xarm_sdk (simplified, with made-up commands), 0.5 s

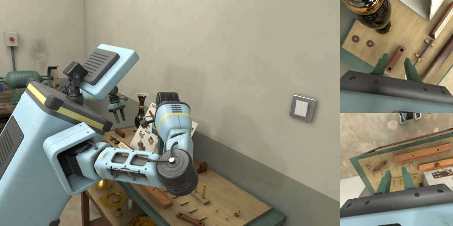R 359 -301 1038, 0 1 -100, 2 100 1, 28. L 574 455 898, 18 -29 -94, -94 -34 -7, 44. Base. Camera -189 -1001 1487, 60 74 -30, 79 -61 7
right.set_servo_cartesian([358.7, -300.6, 1037.6, 179.6, 0.1, 179.1])
right.set_gripper_position(218)
left.set_servo_cartesian([573.9, 455.3, 898.1, -175.6, -19.4, -71.7])
left.set_gripper_position(339)
base.move(0.0, 0.0, 0.0)

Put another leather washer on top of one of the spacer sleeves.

right.set_servo_cartesian([358.8, -300.6, 1038.3, 179.6, 0.1, 179.5])
left.set_servo_cartesian([622.0, 483.4, 871.2, -178.9, -22.0, -49.9])
base.move(0.1, -0.2, 0.0)
